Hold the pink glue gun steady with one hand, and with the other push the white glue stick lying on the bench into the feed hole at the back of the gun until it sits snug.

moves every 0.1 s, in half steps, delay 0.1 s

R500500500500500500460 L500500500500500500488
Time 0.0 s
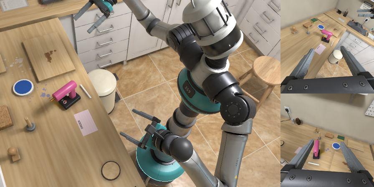C558 R466713464434542438430496572080e550739497 L518719357436549559544461581080e603735301

R499502498500498500460 L496500502
R500506496502494499460 L492502506504498498500
R498514492504486500500 L481502516506494495500
R497522488506476499500 L469504528510490493500
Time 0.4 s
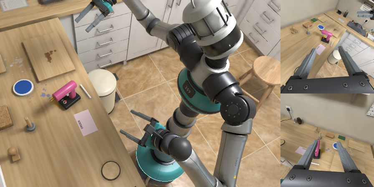C558 R466714463436543436428495569053e550738497 L517719358435549559542459581068e602735301

R495528485508470498500 L456506539514488491500
R496532482510466497500 L445506546516484488500
R498534481510464497500 L438508552520482486500
R499534483510462497500 L438508552520482486500
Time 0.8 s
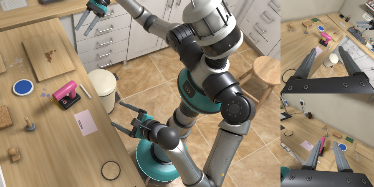C558 R465721459453548426414493550036e546735499 L507721367434548557530447579068e591737305

R499532483511462499500 L441508553520482486500
R498534481511464499500 L441508553520482486500
R498534481510464497500 L439508554520480486500
R497534484510464497500 L438508552518480487500
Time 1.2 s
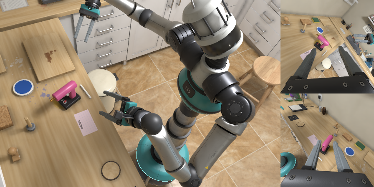C558 R465728455476554420403491523036e540728500 L493722379431547556513433573068e577740315

R498534486509464500500 L440508551518482487500
R498534486509464500500 L440508551521482488500
R498532486510466497500 L442508550519482489500
R497530490510468497500 L445508546516484488500
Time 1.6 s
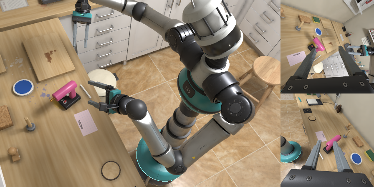C558 R464736452500560420401492494036e531718499 L480724391429546553496422563068e566741328

R498532492509468500500 L447506543516484488500
R497534488511466499500 L446508548519482489500
R495534485510464497500e441498437 L442508550521482488500
R495532485511464499500e445486440 L442508550520482486500
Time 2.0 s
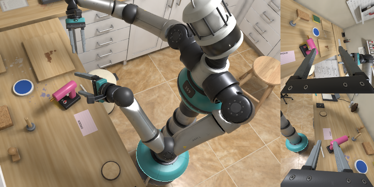C558 R464743450520565427405494469036e520715491 L468726401427546550481416550068e558740341

R496530487511466499500e450474442 L445506546518484487500e469470542
R497526490508472498500e458466449 L458506538514488491500e474468519
R498522492506476499500e465464455 L468504526510490493500e481474511
R497518495506480499500e470468457 L474504519509492496500e485478511
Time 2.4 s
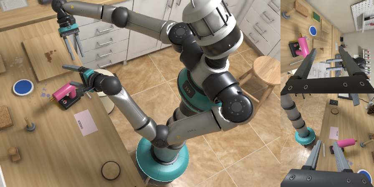C558 R463749447537569438415498447036e509710478 L457728411426547548468413537068e551734350

R496514497506486499500e477474462 L481502516507494497500e490482507
R497508499504492500500e485484474 L489502510e493488503
R498504501503496501500e497492488 L495500504502498499500
R501502502
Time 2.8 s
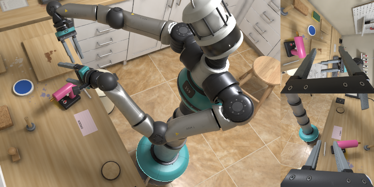C558 R462751447543571444420500440036e503704470 L453728414425547547465412532068e549730352

hold
hold
R500502500 L502502499
R500510500e499510498 L502508499e499508498
R500520500e500522500 L500520500e499518498
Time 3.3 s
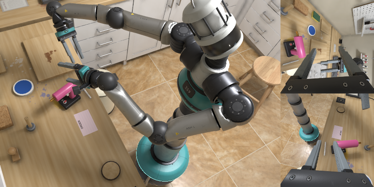C558 R462752447543571444421500439036e503704470 L453728414425547547465412532068e549730352

R500532500e500532500 L498532501e500530500
R500540500e499538498 L500540500e500538500
R500550500e498544496 L500550500e503546501
R500548500e498544496 L499548498e503546501
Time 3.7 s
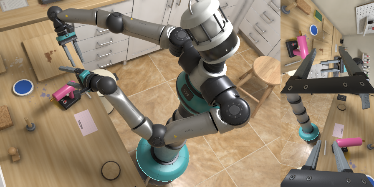C558 R463760447543571444421500439036e503711470 L453736414425547547465412532068e549737352

R500544500e499542498 L500544500e500542500
R500540500e500540500 L500538500e500540500
R500540500e500540500 L500540500e500540500
R500538500e500538500 L500538500e500538500
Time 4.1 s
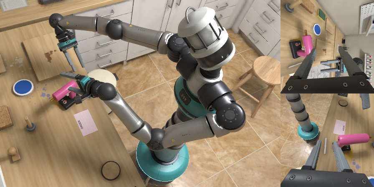C558 R463770447543571444421500439036e503720469 L453746414425547547465412532068e549746352

R500536500e500536500 L500536500e500536500
R500534500e500536500 L500534500e498534501
R500538500e500538500 L500538500e500536500
R500538500e500536500 L500538500e500536500
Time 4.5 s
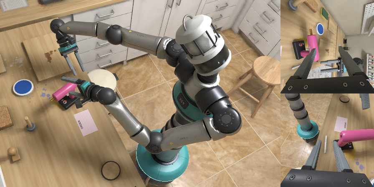C558 R463778447543571444421500439036e503728469 L453754414425547547465412532068e549754352

R500534500e500534500 L500536500e498536501
R500532500e501536502 L500534500e498536501
R500538500e500538500 L500538500e500538500
R500538500e500538500 L500536500e500538500
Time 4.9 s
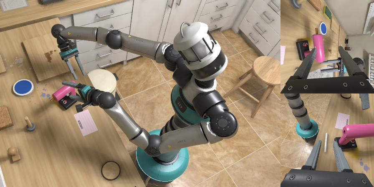C558 R463786447543571444421500439036e503736469 L453762414425547547465412532068e549762352

R500536500e500536500 L500536500e498536501
R501536502e500536500 L500536500e498536501
R500534500e501536502 L500534500e497536499
R500526500e502534504 L500526500e496532500
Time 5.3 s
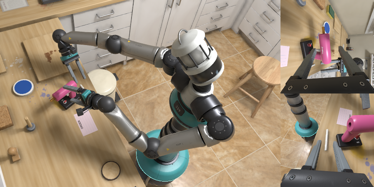C558 R463794447543571444421500439036e503745469 L453770414425547547465412532068e549771352

R500514500e502520504 L500514500e496518500
hold
hold
hold
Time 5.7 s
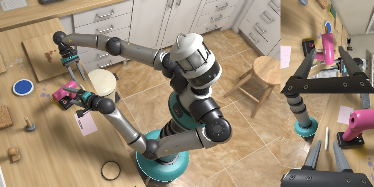C558 R463796447543571444421500439036e503749470 L453773414425547547465412532068e548775352

L500502500
hold
R502504499500500500491 L496502502
R502510499 L492506506
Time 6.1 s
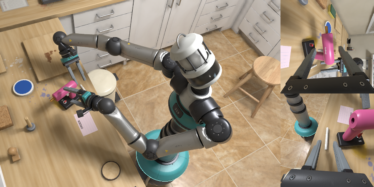C558 R463796447543571444421500439034e503749470 L453773414425547547465412532068e548775352

R504520498 L482510513e490482503
R506530495 L469518519e483468506
R506536495 L462522523498500501500e481464516
R506534495498500501500 L463522524e483466524
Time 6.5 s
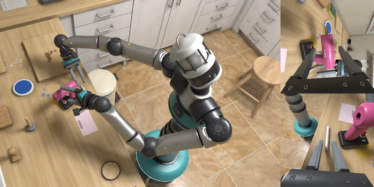C558 R464801446543571444421500439027e504751472 L448776417425547547465412532068e546771353

R505526496 L471518518e486474522
R501516497 L481512511e491480513
R501510497 L489506505e495486507
hold
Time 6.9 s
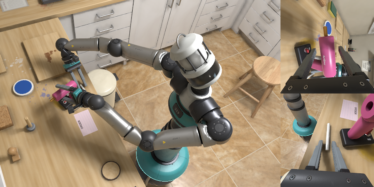C558 R464806445543571444421500439027e505754472 L442779421425547547465412532068e543765357

hold
L500502500
R500500500500500500474 L500502500500500500460
L500502500500500500460
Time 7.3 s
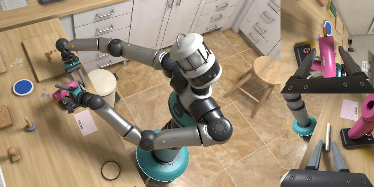C558 R464807445543571444421500439026e505754472 L442779421425547547465412532068e543764358

L500500500500500500460
L500500500500500500460
L500500500500500500460
L500500500500500500490
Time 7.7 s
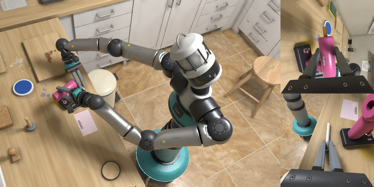C558 R464807445543571444421500439009e505754472 L442779421425547547465412532042e543764358

L500500500500500500490
L500500500500500500490
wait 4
R500494500
R501486502
R502474504499506498500
R505468506499514498500
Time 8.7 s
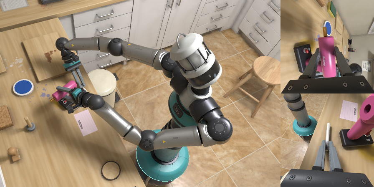C558 R465804445542571443420500440009e506753473 L442779421425547547465412532041e543764358

R508472512499524498500
R508474516497532499500
R510476517496536497500
R510478517496538497500
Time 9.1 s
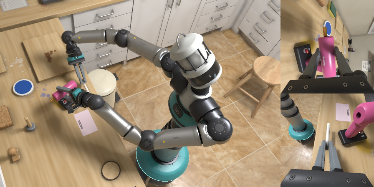C558 R466798448531570436410500456009e513751486 L442779421425547547465412532041e543764358

R511480515496538497500
R511482515496538500500
R511482513496538500500
R511480510497538499500
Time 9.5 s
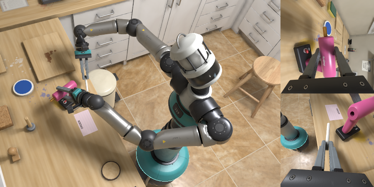C558 R468794451512568428401500484009e526745500 L442779421425547547465412532041e543764358

R512482507497538499500
R512482507496536500500
R512482506496536500500
R511480504497538499500
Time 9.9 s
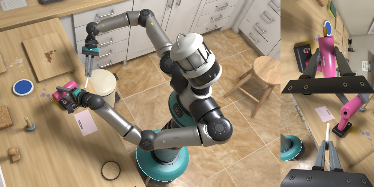C558 R471790453491566426401500512009e539735507 L442779421425547547465412532041e543764358

R510482502497538499500
R512482501496538502500e559470512
R511482499496538502500
R507480497496536502500
